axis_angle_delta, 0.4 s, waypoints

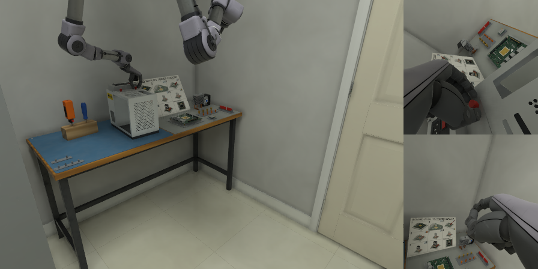R 418 -141 1331, 13 60 -79, 75 46 47, 0, tips 33 78 95, 26 110 121, 5 40 64, -11 38 58, -27 36 55. L 396 383 1022, 6 16 -98, -98 19 -3, 19, tips 15 -30 124, 22 -64 125, 5 -64 125, -11 -40 66, -27 -38 59. Base. Camera -707 -829 1353, 78 50 -38, 54 -84 1

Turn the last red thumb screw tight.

right thumb: 0.0 0.0 0.0; index: 0.0 0.0 0.0; middle: 0.0 0.0 0.0; ring: 0.0 0.0 0.0; little: 0.0 -0.1 0.1
left position: 0.0 0.0 0.0; gripper: 0.6; thumb: 0.0 -0.6 0.0; index: 0.0 0.8 0.0; middle: 0.0 0.8 0.0; ring: 0.0 0.0 0.0; little: 0.0 0.0 0.0
base: 0.0 0.0 0.0
